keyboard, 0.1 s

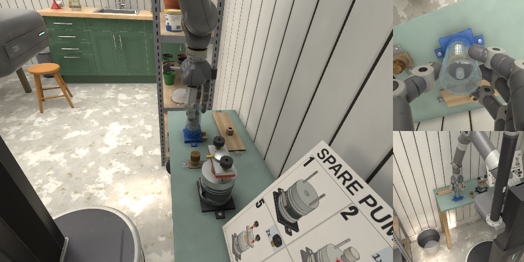R 11 359 624, 0 100 1, 23 -1 97, 49, tips 0 -35 175, 30 21 176, 0 38 179, -30 22 176. Base. Camera 481, 3 59 81, 100 -6 0

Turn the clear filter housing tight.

> s1 e12 x14
